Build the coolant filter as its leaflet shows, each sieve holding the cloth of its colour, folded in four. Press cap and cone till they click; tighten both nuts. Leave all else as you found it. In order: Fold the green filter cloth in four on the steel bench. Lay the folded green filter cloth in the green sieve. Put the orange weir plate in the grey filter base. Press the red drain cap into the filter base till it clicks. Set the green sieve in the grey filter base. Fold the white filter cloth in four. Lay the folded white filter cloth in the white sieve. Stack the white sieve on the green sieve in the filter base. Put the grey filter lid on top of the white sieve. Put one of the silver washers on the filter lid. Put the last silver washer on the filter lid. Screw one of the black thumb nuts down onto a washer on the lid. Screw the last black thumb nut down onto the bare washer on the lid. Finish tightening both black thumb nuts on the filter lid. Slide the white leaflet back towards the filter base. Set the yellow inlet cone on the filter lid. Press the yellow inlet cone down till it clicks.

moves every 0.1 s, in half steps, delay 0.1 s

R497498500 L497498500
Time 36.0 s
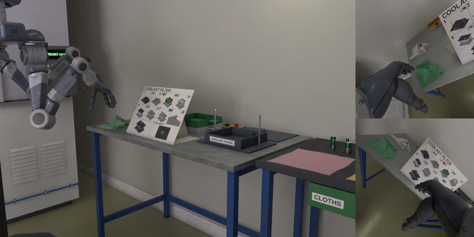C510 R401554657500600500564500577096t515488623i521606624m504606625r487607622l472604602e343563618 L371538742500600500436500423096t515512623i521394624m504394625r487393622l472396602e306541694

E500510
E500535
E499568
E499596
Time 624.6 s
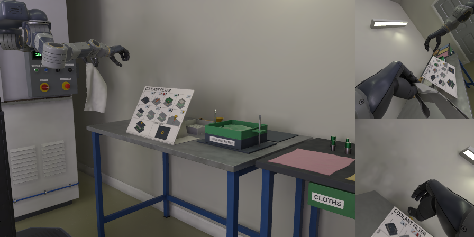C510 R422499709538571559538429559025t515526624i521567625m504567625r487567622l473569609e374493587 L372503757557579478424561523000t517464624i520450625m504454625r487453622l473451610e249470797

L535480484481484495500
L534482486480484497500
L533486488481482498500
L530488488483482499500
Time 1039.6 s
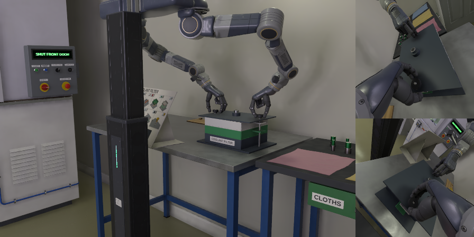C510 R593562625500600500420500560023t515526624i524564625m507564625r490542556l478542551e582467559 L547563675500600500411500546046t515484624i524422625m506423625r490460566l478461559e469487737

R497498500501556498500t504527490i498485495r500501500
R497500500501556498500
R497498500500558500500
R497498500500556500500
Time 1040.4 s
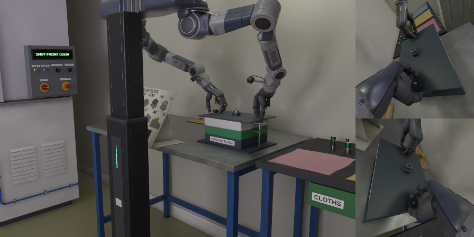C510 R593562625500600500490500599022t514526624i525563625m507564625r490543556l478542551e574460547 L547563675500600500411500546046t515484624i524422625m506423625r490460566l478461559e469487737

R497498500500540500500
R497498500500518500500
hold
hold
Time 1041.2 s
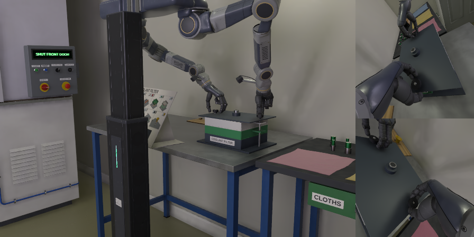C510 R593562625500600500541500591022t514526624i525563625m507564625r490543556l478542551e578448556 L547563674500600500411500546046t515484624i524423625m506423625r490460566l478461559e469487737

R497498500500554500500t506528490
R497498500498556499500e508524503
R497498500498556499500e501548486
R496498499500556500500e495564473
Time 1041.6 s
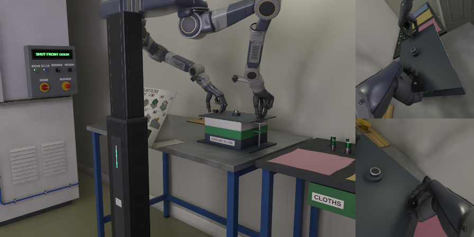C510 R593562625500600500571500570022t515526624i525562625m507564625r490543556l478542551e579451557 L547563675500600500411500546046t515484624i524422625m506423625r490460566l478461559e469487737

R494498501500558500500e493582474
R494498501500558500500
R494498501500556500500
R496498502500556500500
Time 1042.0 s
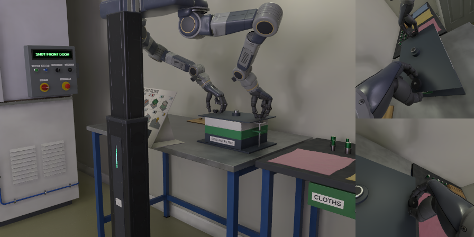C510 R593562625500600500594500533022t515526624i525563625m507564625r490543556l478542551e578466552 L547563675500600500411500546046t515484624i524422625m506423625r490460566l478461559e469487737

R496498502500558500500
R496498502500558500500e510556536
R496498502500558500500
R495498503500558500500e508550542
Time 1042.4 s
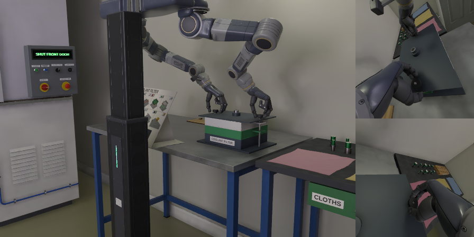C510 R593562625500600500600500490022t516526624i525563625m507564625r490543556l478542551e580478557 L547563675500600500411500546046t515484624i524423625m506423625r490460566l478461559e469487737

R495498503500558500500
R496498502500558500500e507534546
R496498502500558500500
R496498505500556500500e500534538
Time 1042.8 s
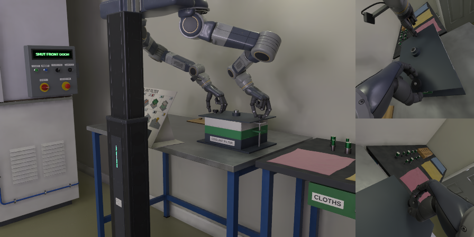C510 R593562625500600500586500448022t516526624i525563626m507564625r490543556l478542551e581487566 L547563675500600500411500546046t515484624i524422625m506423625r490460566l478461559e469487737

R496498502500538500500
R496498502
hold
hold
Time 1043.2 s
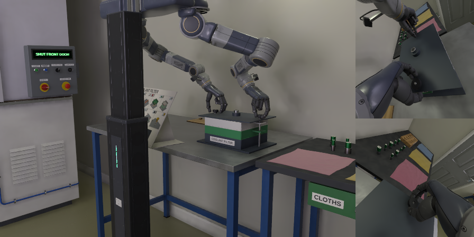C510 R593562625500600499568500427022t516526624i525563626m507564625r490543556l478542551e581492571 L547563675500600500411500546046t515484624i524422625m506423625r490460566l478461559e469487737

Rt502517495i498491497m499492497
Rt500503500i500498500m500499500
Rt500499500i500501500m500501500
Rt500497500i500502500m500502500
Rt500497499i500503499m500503499
Rt500494499i500507499m500506499r500499501l500499501
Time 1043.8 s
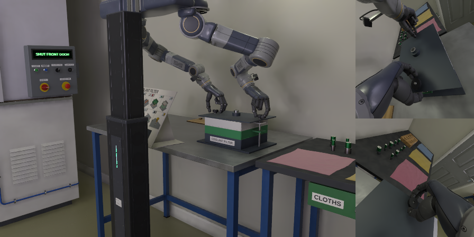C510 R593562625500600500568500427028t516524624i525566626m507567626r490543556l478542551e581492571 L547563675500600500411500546046t515484624i524423625m506423625r490460566l478461559e469487737

Rt500492500i500513499m500511499r500500503l500499504
Rt499494501i499510500m500509500r500498506l500499503
Rt499497501i499505500m500505500r500499503l501499506
Ri499500500r500497504
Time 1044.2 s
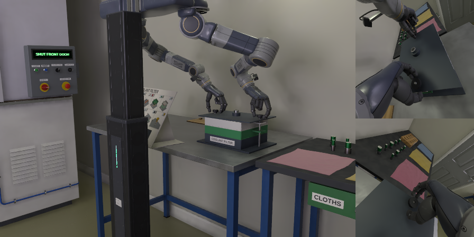C510 R593562625500600500568500427045t516517624i525577625m507576625r490542559l478540554e581492571 L547563675500600500411500546046t515484624i524422625m506423625r490460566l478461559e469487737

Ri499499500r500498504l501499504
Rt500501500
hold
Rr500501501
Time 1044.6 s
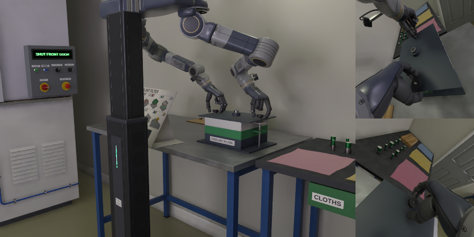C510 R593562625500600500568500427046t515517624i524577625m507577625r490539564l479539559e581492571 L547563675500600500411500546046t515484624i524422625m506423625r490460566l478461559e469487737

Rr500501501
R497498500501490498500r500501501
R497498500501464498500
R498498499500444500500e507458472
R498498499500436500500
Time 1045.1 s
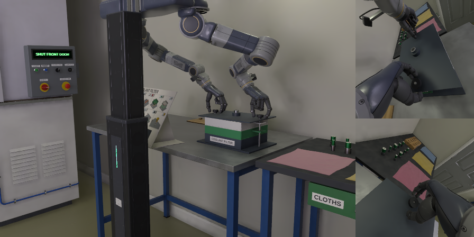C510 R593562625500600500577500436045t515517624i524577625m507577625r490540566l479539559e581490569 L547563675500600500411500546046t515484624i524423625m506423625r490460566l478461559e469487737

R498498499500434500500
R497498500500434500500e497448462
R497498500500434500500
R497498500500434500500e493440464
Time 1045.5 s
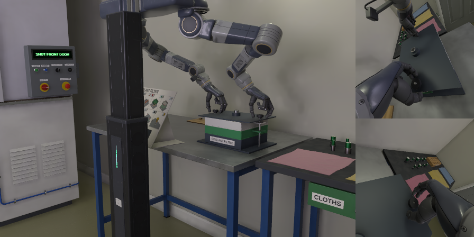C510 R593562625500600500599500487045t515517624i524577625m507577625r490540566l479539559e580476558 L547563675500600500411500546046t515484624i524423625m506423625r490460566l478461559e469487737

R497498500502434501500
R496498499502436501500e477458454
R497498498501436498500
R498498499501434498500
